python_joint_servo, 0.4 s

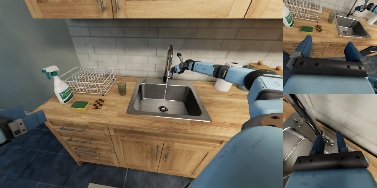R joints 58 78 -66 67 -87 24 -15, 667 -820 140, 83 -14 -53, -8 -99 12, 36. L joints 74 52 -77 128 43 -28 -134, 534 85 265, 53 -80 -26, -82 -57 9, 94. Torso joints 334. Camera 137 -54 511, 64 -50 -58, -61 -79 0
right.servo_j([1.016, 1.370, -1.144, 1.175, -1.517, 0.417, -0.270])
right.gripper.move(0.036)
left.servo_j([1.300, 0.902, -1.349, 2.228, 0.750, -0.486, -2.330])
left.gripper.move(0.094)
torso.move(0.334)

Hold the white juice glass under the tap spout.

right.servo_j([1.014, 1.409, -1.150, 1.230, -1.553, 0.416, -0.218])
left.servo_j([1.300, 0.903, -1.349, 2.229, 0.750, -0.486, -2.330])
